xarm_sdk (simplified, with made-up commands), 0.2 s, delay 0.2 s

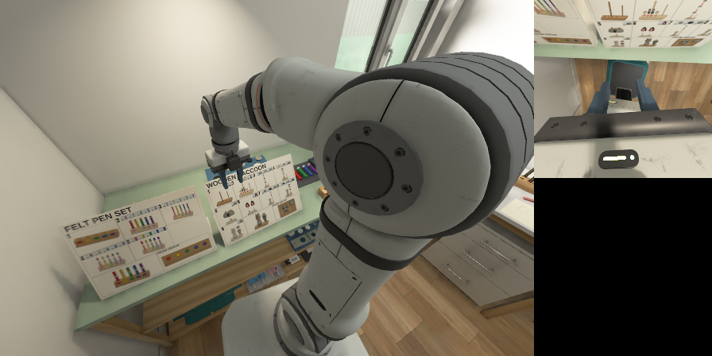R 415 99 371, 0 1 -100, 27 -96 -1, 40. Base. Camera -2 120 755, 70 -22 -68, -31 -95 0
arm.set_servo_cartesian([414.8, 99.3, 371.0, -179.6, -0.3, 15.5])
arm.set_gripper_position(312)
base.move(0.0, 0.0, 0.0)

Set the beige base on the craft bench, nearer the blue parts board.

arm.set_servo_cartesian([417.8, 102.2, 369.6, -179.6, -0.2, 15.6])
base.move(1.5, 1.0, 6.7)
